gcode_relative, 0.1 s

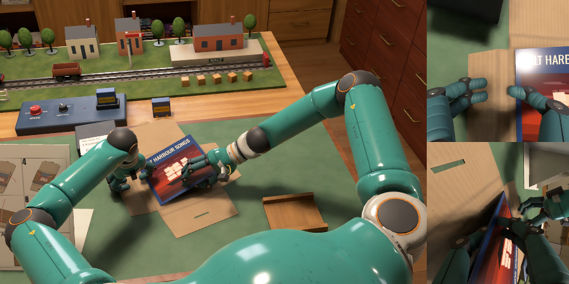R 578 -27 33, 21 79 -58, 25 53 81, 0, tips 0 -8 144, 12 7 145, -12 12 146. L 655 110 8, 36 -9 -93, 7 -99 13, 31, tips 0 25 129, 12 -24 130, -12 -23 130. Base. Camera -270 212 920, 72 -26 -65, -35 -94 0

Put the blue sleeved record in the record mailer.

T1 G91 G1 X-1.1 Y1.9 Z0.8 A-0.2 B0.0 C-0.3 S0.0
T1 M100 (index) 0.0 1.1 0.3
T2 G91 G1 X0.0 Y0.0 Z0.0 A0.0 B0.0 C0.0 S31.8
